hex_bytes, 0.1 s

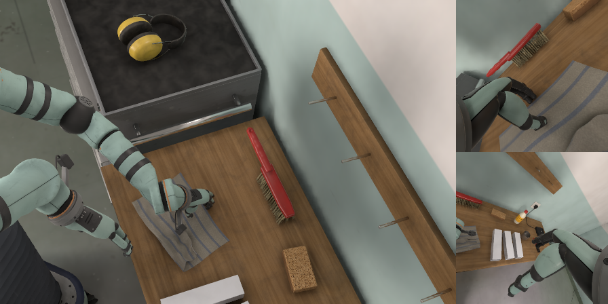R -162 1030 392, 0 100 0, 92 0 -38, 81, tips 13 -10 103, 18 89 104, 3 90 105. L 20 1412 624, 0 100 1, -82 0 -57, 38, tips 12 -14 104, 18 -65 106, 4 -65 106. Camera 2244, 6 87 50, 100 -7 0

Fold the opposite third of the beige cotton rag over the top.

8008008008008008000008008008008008008008008008007FE814802800800800A177FE7EA802800816800800823800
